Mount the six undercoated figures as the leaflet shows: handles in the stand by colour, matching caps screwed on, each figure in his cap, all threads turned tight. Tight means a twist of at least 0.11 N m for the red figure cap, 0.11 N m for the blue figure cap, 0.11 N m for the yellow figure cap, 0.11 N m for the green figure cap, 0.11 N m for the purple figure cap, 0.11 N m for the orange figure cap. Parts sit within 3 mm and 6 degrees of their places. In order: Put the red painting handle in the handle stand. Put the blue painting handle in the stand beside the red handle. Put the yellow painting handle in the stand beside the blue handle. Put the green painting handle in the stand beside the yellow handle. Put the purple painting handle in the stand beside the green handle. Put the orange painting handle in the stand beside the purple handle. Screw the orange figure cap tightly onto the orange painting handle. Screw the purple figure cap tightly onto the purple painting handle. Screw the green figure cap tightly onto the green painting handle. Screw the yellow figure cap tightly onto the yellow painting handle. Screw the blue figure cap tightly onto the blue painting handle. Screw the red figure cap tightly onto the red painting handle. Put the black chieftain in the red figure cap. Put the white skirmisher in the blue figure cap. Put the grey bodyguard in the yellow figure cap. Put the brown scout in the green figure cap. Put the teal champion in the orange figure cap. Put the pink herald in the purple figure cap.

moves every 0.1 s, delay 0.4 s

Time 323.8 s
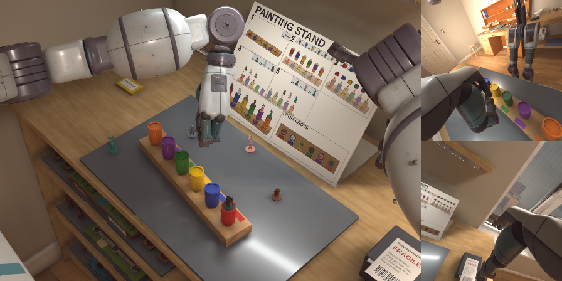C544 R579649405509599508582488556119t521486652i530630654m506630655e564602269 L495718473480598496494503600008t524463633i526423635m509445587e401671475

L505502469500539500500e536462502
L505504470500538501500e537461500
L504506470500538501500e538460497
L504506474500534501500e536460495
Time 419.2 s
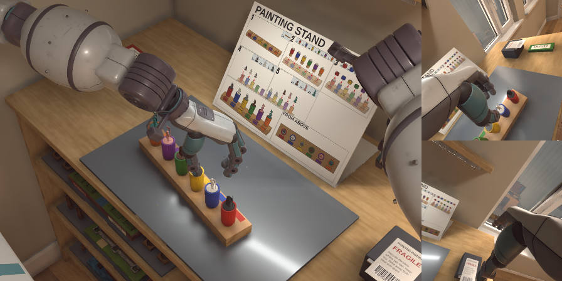C544 R579649405509599508582488556119t521486652i530630654m506630655e564602269 L500710444500600500401500484041t521473654i534411655m509411655e370638490

L500520500
L500515500
L500509500
L499505499
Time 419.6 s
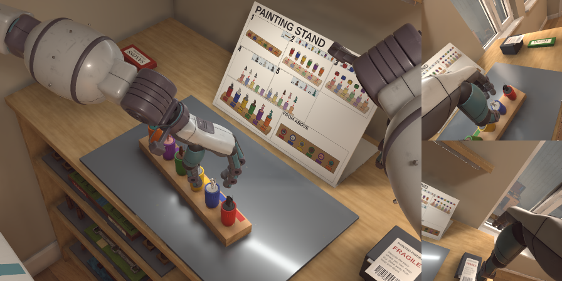C544 R579649405509599508582488556119t521486652i530630654m506630655e564602269 L500719443500600499401499483041t521473654i534411655m509411655e371642489

L500502500
hold
hold
hold
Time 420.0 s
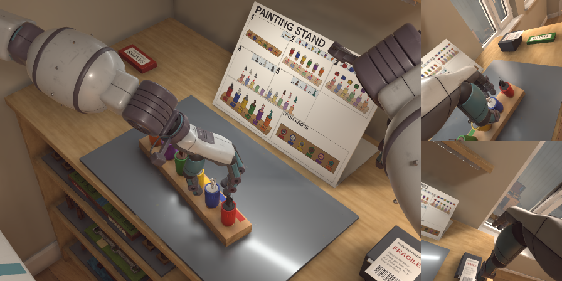C544 R579649405509599508582488556119t521486652i530630654m506630655e564602269 L500725443500600499401500483041t521473654i534411655m509411655e371645489

Lt500495500i499504500m500505500
Lt500493500i499506500m500506500
Li500506500m500506500
Lt500495500i500506500m500506500
Lt500495500i500505500
Lt500498499i500501499m500502499
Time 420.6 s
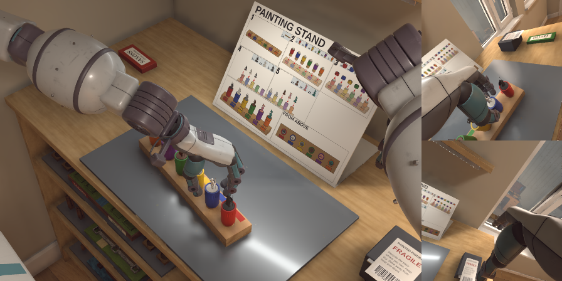C544 R579649405509599508582488556119t521486652i530630654m506630655e564602269 L500725443500600499401500483039t521472654i534412655m509412655e371645488

Lt500495498i500501499m500502498
Lt501491498i500503499m500504498
Lt500491498
Lt500491498i499504499m500505498
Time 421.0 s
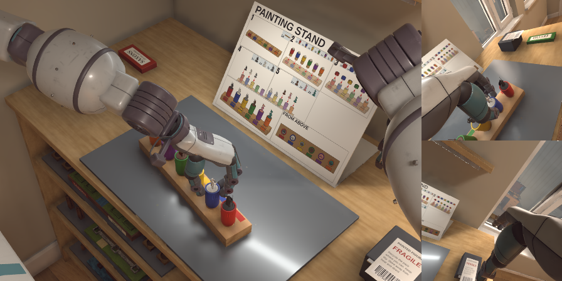C544 R579649405509599508582488556119t521486652i530630654m506630655e564602269 L500725443500600499401500483027t522466654i534420655m509419656e371645488

L500500500500503500500i499505499m500506498
L500499500500507500500
L500499501500507500500
L500500500500505500500
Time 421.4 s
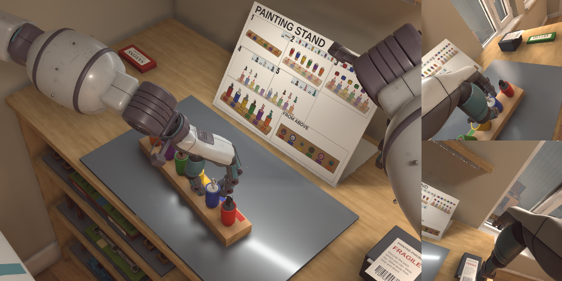C544 R579649405509599508582488556119t521486652i530630654m506630655e564602269 L500725443500600499401500483025t522465653i534420654m509419655e371645488

L499501500500503500500
hold
hold
hold
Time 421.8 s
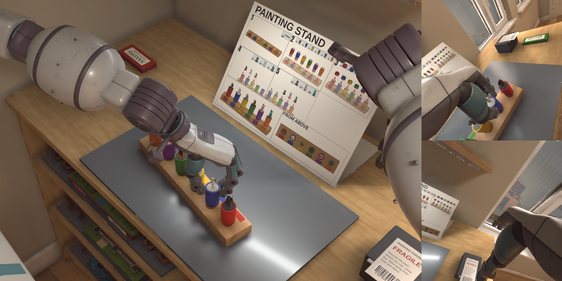C544 R579649405509599508582488556119t521486652i530630654m506630655e564602269 L500725443500600500400500491025t521465653i534420654m509419654e371644489

Lt500495499i500502499m500503499
Lt499500500i500501500m500501500
Lt500501500i500499500m500499500
hold
Lt501500500i500498500m500499500
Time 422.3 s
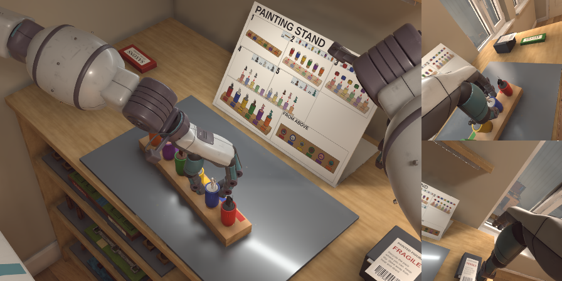C544 R579649405509599508582488556119t521486652i530630654m506630655e564602269 L499725443500600500400500493025t521465653i534420654m509419654e371643489

Lt500501500m500499500
L500498500t500505500i500495500m500494500
L500495500t500506500i500493500m500493500
L500490500t500504500m500495500
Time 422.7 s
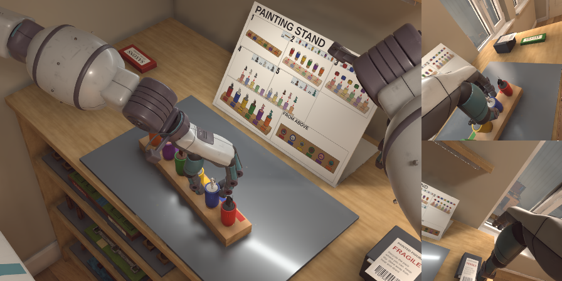C544 R579649405509599508582488556119t521486652i530630654m506630655e564602269 L499725443500600500400500493028t521467653i534419655m509418655e371643489

L500483500
L500473500
L500465500e499482504
L501466498e502482504
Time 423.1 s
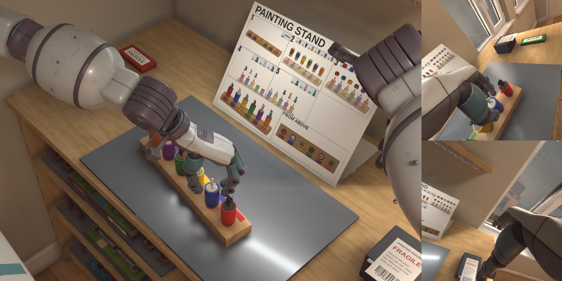C544 R579649405509599508582488556119t521486652i530630654m506630655e564602269 L499724443500600500400500493039t521472653i534413655m509412655e371643489

L504471495
L510483485
L517492477
L519502475
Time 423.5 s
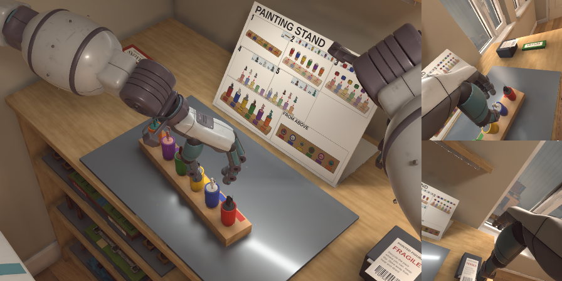C544 R579649405509599508582488556119t521486652i530630654m506630655e564602269 L500712444500600500400500493041t521472653i534411655m509411655e370639490

L516507478
L510508485
L505506491
L502503497
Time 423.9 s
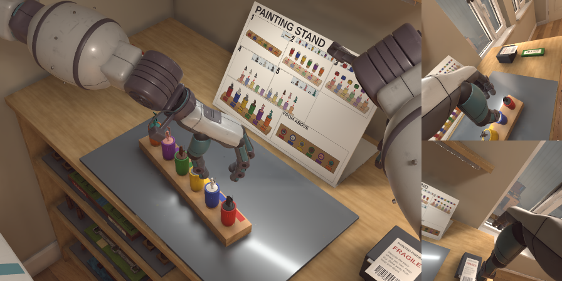C544 R579649405509599508582488556119t521486652i530630654m506630655e564602269 L504706437500600500400500493041t521472653i534411655m509411655e375637491

hold
hold
L500501500
hold
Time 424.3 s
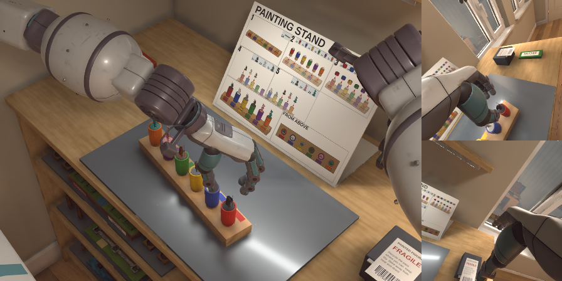C544 R579649405509599508582488556119t521486652i530630654m506630655e564602269 L508709431500600500400500493041t521472653i534411655m509411655e383641490

hold
hold
L500505500e502499500
L500511499
L500518499
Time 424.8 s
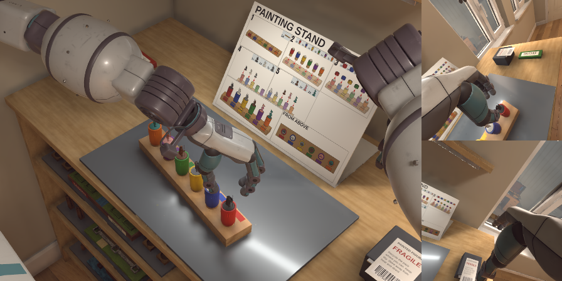C544 R579649405509599508582488556119t521486652i530630654m506630655e564602269 L508709431500600500400500493041t521472653i534411655m509411655e383641490

L500521500500499500500
L500524500
L499524500
L499520500
L500515500
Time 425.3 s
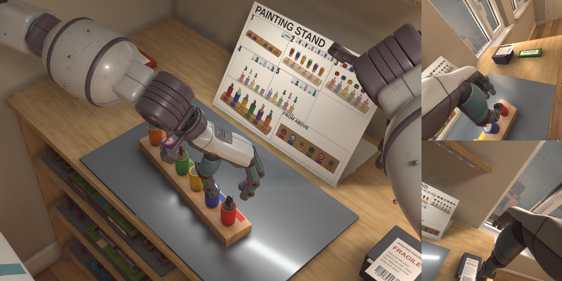C544 R579649405509599508582488556119t521486652i530630654m506630655e564602269 L508713431500600500400500493041t521472653i534411655m509411655e383642489

L500509500
L500506500
hold
hold
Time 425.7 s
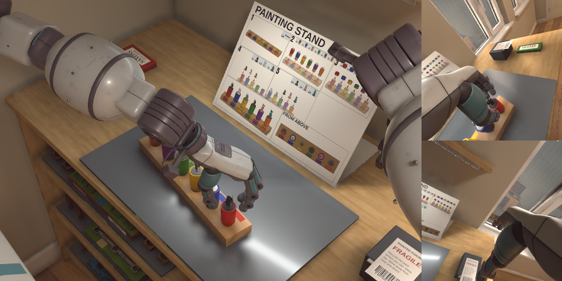C544 R579649405509599508582488556119t521486652i530630654m506630655e564602269 L508722431500600500400500492041t521472653i534411655m509411655e383647488

hold
Lt500495500i500504500m500504500
Lt500493500i500507500m500506500
Li500505500m500506500
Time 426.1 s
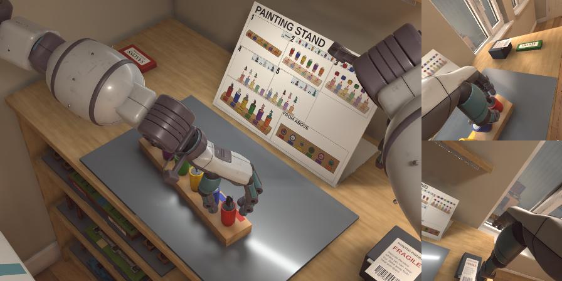C544 R579649405509599508582488556119t521486652i530630654m506630655e564602269 L508725431500600500400500492041t521472653i534411655m509411655e383649487

Lt500495500i500505500m500506500
Lt500496500i500505500m500505500
Lt500499499i500501500m500501499
Lt500495498i499501499m500502498
Lt501492498i499502499m500503498
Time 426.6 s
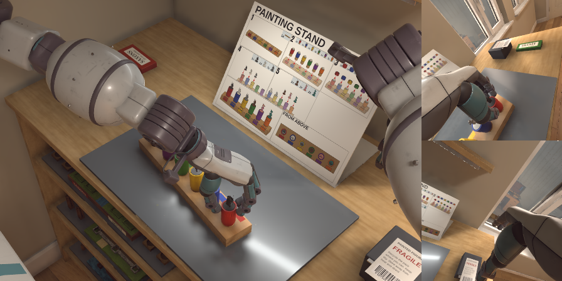C544 R579649405509599508582488556119t521486652i530630654m506630655e564602269 L508725431500600500400500492029t521466653i534417655m509417655e383649487

hold
hold
L500500500500503500500t500495499e501493502
L500500500500507500500e501490503
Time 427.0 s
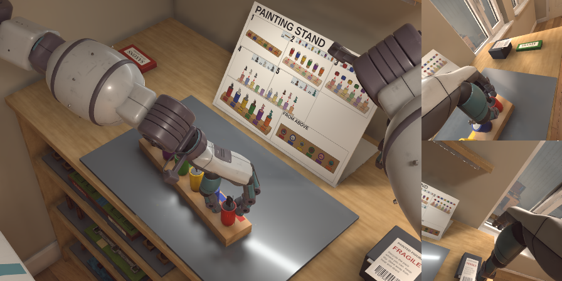C544 R579649405509599508582488556119t521486652i530630654m506630655e564602269 L508725431500600500400500492026t522465653i534419654m509418654e383649487

L500499501500510500500
L500500500500511500500
L500499501500509500500
L500500500499506500500
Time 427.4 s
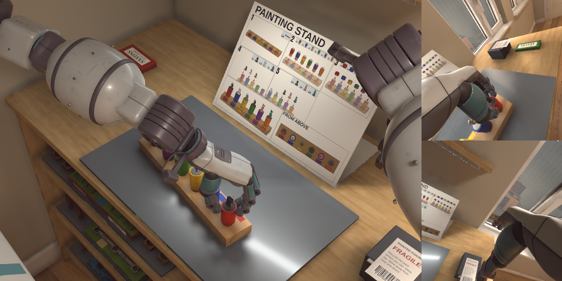C544 R579649405509599508582488556119t521486652i530630654m506630655e564602269 L508725431500600500400500495026t522465653i534419654m509419654e384648488

hold
L500500500500501500500
hold
hold
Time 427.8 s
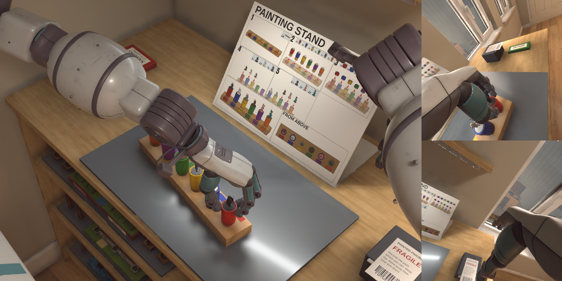C544 R579649405509599508582488556119t521486652i530630654m506630655e564602269 L508725431500600500400500508026t522465653i534419654m509419654e384645489

hold
Lt500497500i500501500m500502500
Lt499500500i500501500m500501500
Lt500501500i500499500m500499500
hold
Li500498500m500499500
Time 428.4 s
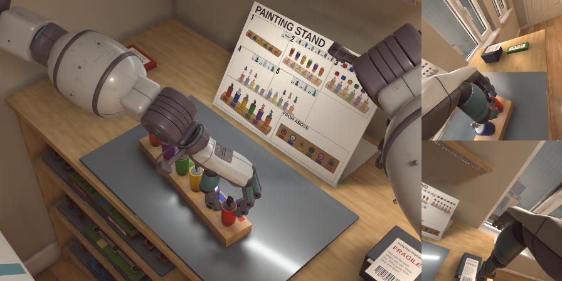C544 R579649405509599508582488556119t521486652i530630654m506630655e564602269 L508725431500600500400500510026t522465653i534419654m509419654e384644489

L500499500t500501500i500498500m500498500
L500498500t500505500i500495500m500495500
L500495500t500506500i500495500m500495500
L500489500
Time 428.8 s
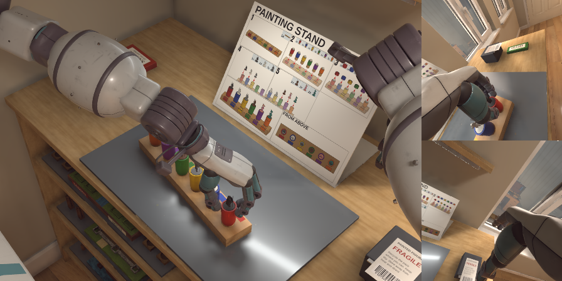C544 R579649405509599508582488556119t521486652i530630654m506630655e564602269 L508725431500600500400500510029t521467653i534418655m509417655e384644489

L500481500
L500468500
L498457501500498500500
L490450504500492500500e489476506
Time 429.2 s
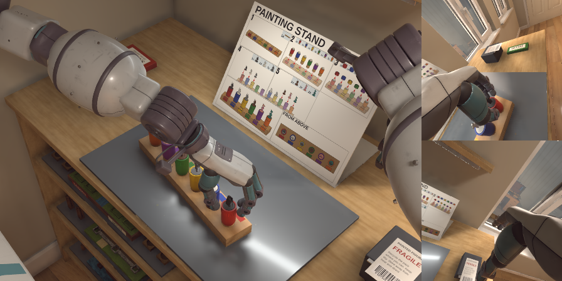C544 R579649405509599508582488556119t521486652i530630654m506630655e564602269 L508724431500600500400500510037t521471653i534413655m509413655e383643489

L480451507500485501500e481477505
L470457511500477501500e473483503
L462465513500471501500e470488501
L456475515500467501500e469493500
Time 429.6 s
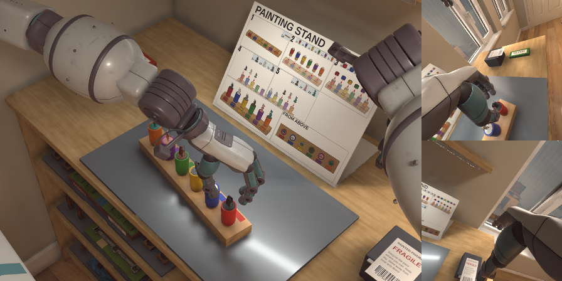C544 R579649405509599508582488556119t521486652i530630654m506630655e564602269 L508712431500600500400500509040t521472653i534412655m509412655e382638490

L454481517500465501500e471495499
L454488517500464501500e475496498
L455494517501465501500
L462500514501470501500
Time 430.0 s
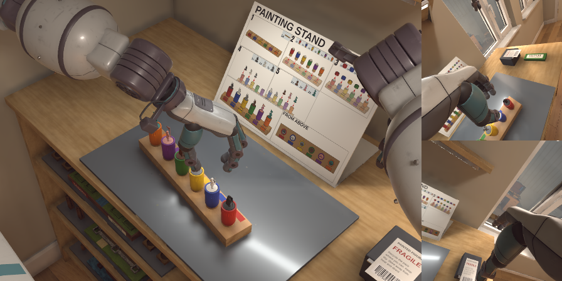C544 R579649405509599508582488556119t521486652i530630654m506630655e564602269 L497695435500600500402500480040t521472653i534411655m509412655e372631492

L470504511501476501500
L481507507501484502500
L489506504500491502500
L496504502
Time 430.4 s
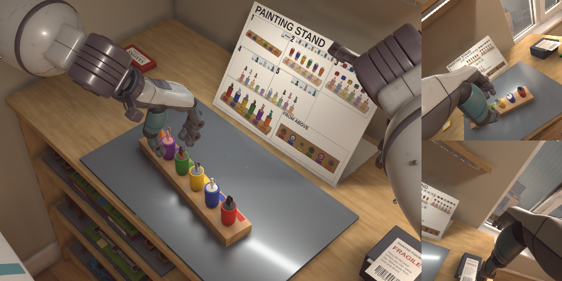C544 R579649405509599508582488556119t521486652i530630654m506630655e564602269 L478689442500600499423500436040t521472653i534411655m509412655e360629491

hold
hold
L500500500501500500500
hold
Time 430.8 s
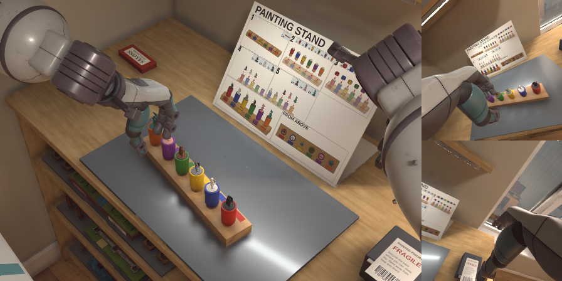C544 R579649405509599508582488556119t521486652i530630654m506630655e564602269 L469690446500600499441499419040t521472653i534411655m509412655e357631490

hold
L500501500
hold
hold
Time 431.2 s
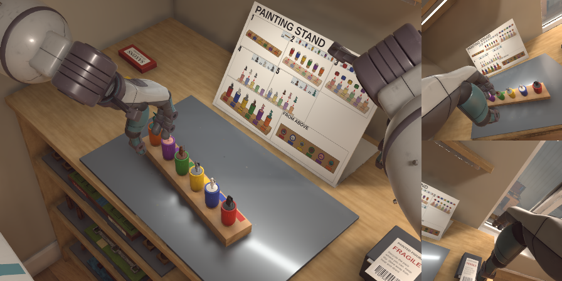C544 R579649405509599508582488556119t521486652i530630654m506630655e564602269 L469690446500600500442500419040t521472653i534411655m509412655e357631490

hold
L506501503
L514504506
L524512510e518504503
L530520514
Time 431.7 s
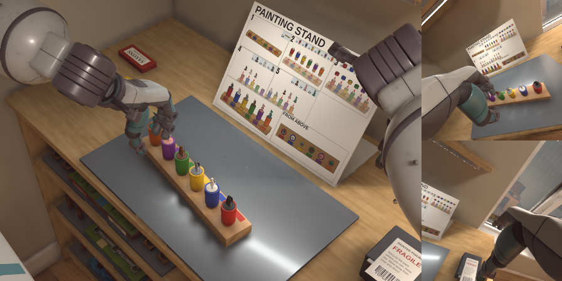C544 R579649405509599508582488556119t521486652i530630654m506630655e564602269 L469691446499600500442500419040t521472653i534411655m509412655e358631490

L535527516
L535530516
L529529513
L520524510500500499500
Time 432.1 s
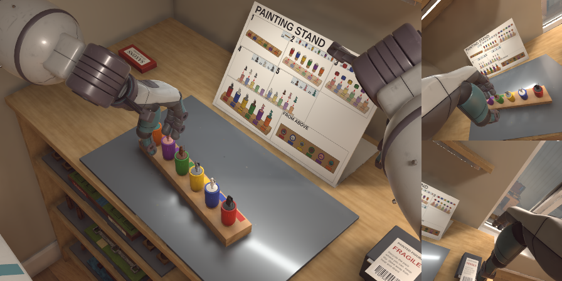C544 R579649405509599508582488556119t521486652i530630654m506630655e564602269 L475694449499600500442499419041t521472653i534412655m509412655e362632490

L511516506e508505499
L506510503
hold
L501502500
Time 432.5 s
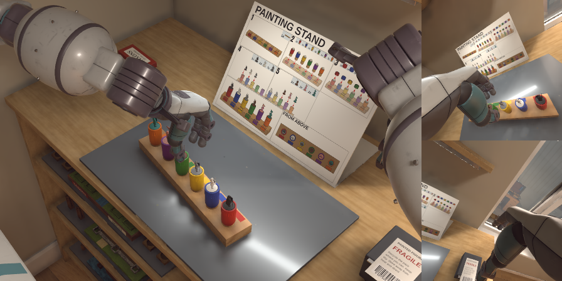C544 R579649405509599508582488556119t521486652i530630654m506630655e564602269 L488705455499600500442499419041t521472653i534411655m509412655e372638490

hold
hold
hold
hold
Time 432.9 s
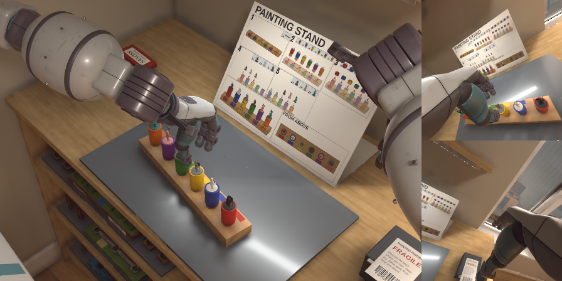C544 R579649405509599508582488556119t521486652i530630654m506630655e564602269 L491709456499600500442499419041t521472653i534412655m509412655e374640490

hold
L500505501
L500511501
L500518500
L500522500
L500525500
L500524500e501508498
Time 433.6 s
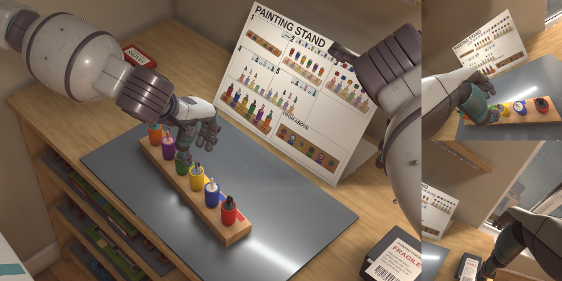C544 R579649405509599508582488556119t521486652i530630654m506630655e564602269 L491710456499600500442499419041t521472653i534411655m509412655e374640490

L500520500
L500515500
L499510500
L500505500
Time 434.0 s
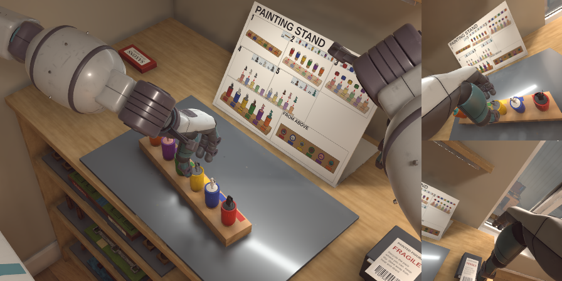C544 R579649405509599508582488556119t521486652i530630654m506630655e564602269 L491719456499600499442499419041t521472653i534411655m509412655e374644489

hold
hold
hold
Lt500496500i500504500m500504500
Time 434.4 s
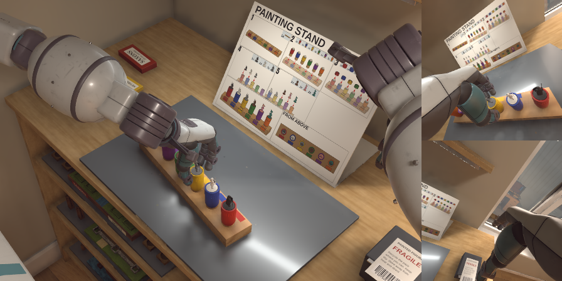C544 R579649405509599508582488556119t521486652i530630654m506630655e564602269 L491725456499600500442499419041t521472653i534412655m509412655e375647488

Lt500494500i500507500m500506500
Li500505500
Lt500496500i500505500m500506500
Lt500496500i500505500m500505500
Lt500500499i500501500m500501500
Lt500496499i500501499m500501499
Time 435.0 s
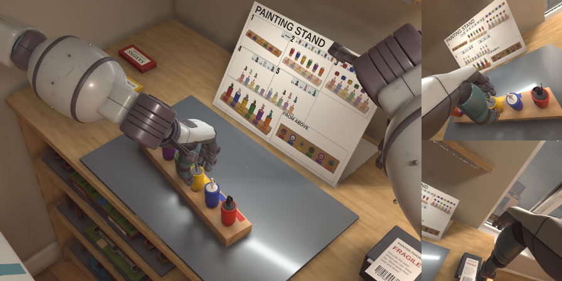C544 R579649405509599508582488556119t521486652i530630654m506630655e564602269 L491725456500600500442499419034t522469653i534415655m509415655e375647488

Lt500492498i499502499m499503498
Lt501491498i499503499
hold
L500500500500503500500t500492498i500504499m500505498
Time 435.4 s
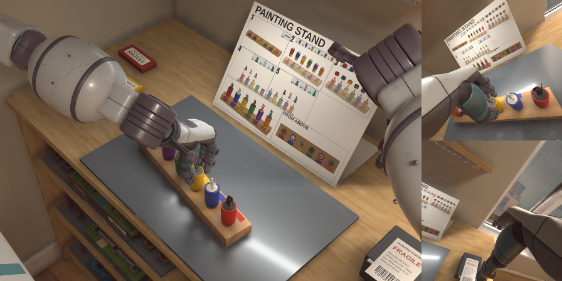C544 R579649405509599508582488556119t521486652i530630654m506630655e564602269 L491725456500600500442499419027t522467653i534420655m509419655e375647488

L500500500500506500500
L499500500500506500500t500494499m500504499
L500500500500504500500
L500500500500502500500
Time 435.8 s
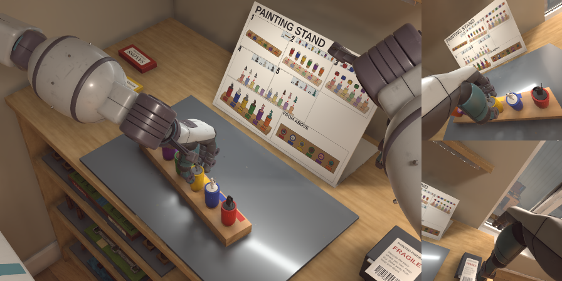C544 R579649405509599508582488556119t521486652i530630654m506630655e564602269 L491725456500600500442499419025t522465653i533419654m509419654e375647488

hold
hold
Lt500494499i499502500m500503499
Lt500498500i500501500m500501500
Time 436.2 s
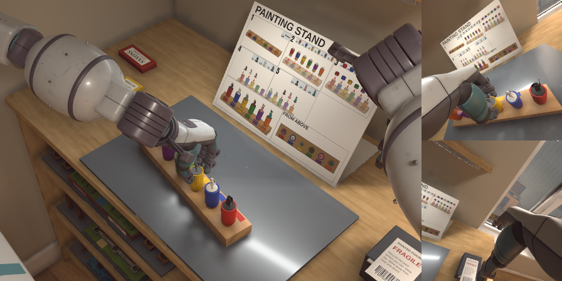C544 R579649405509599508582488556119t521486652i530630654m506630655e564602269 L491725456499600500436499423025t522466653i534420654m509419654e373646488

Lt500501500i500499500m500499500
hold
Lt500501500i500499500m500499500
Li500499500m500499500
L500498500t500503500i500497500m500497500
L500495500t500506500i500494500m500493500
L500490500t500505500i500494500m500494500
L500484500
L500474500e499487504
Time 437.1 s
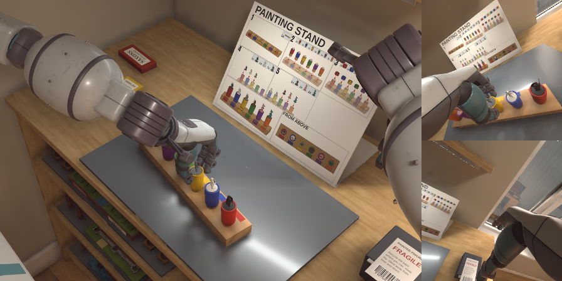C544 R579649405509599508582488556119t521486652i530630654m506630655e564602269 L491725456499600500436499423029t521468653i534418654m509418655e373646488

L499466500e499483505
L498464500500498500500e498483504
L493468500500495500500e498487503
L483473500500487500500
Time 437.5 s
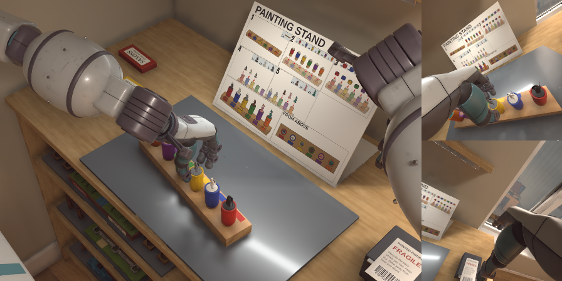C544 R579649405509599508582488556119t521486652i530630654m506630655e564602269 L491721456500600500436500423041t521473653i534412654m509411655e372645489

L471481499499479501500
L462486500500472501500
L457491500500468501500e495502498
L454498499500466501500e495505498
